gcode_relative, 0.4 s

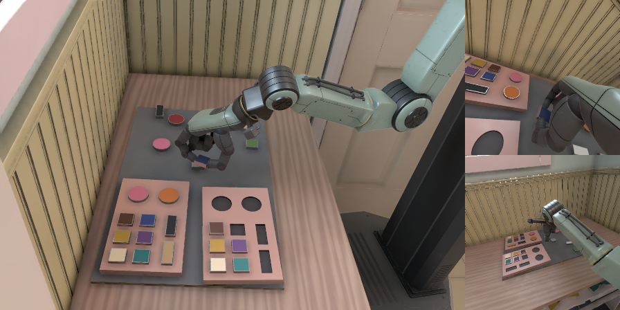R 649 14 56, 11 7 -99, 83 -55 5, 13, tips 22 33 129, 24 78 131, 8 53 78, -13 51 69. Camera 782 713 706, -21 -73 -65, -98 20 9

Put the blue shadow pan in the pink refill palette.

G91 G1 X-22.5 Y83.2 Z3.9 A1.5 B-3.6 C11.4 S0.0
